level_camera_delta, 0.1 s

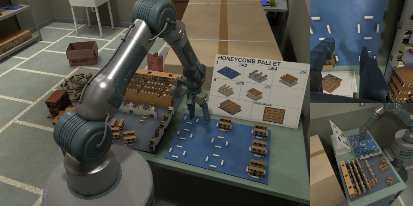R 143 789 970, 1 100 0, -78 1 63, 67. Base. Camera 872, -3 58 81, 100 5 0

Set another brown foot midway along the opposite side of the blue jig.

R449495493500514501500
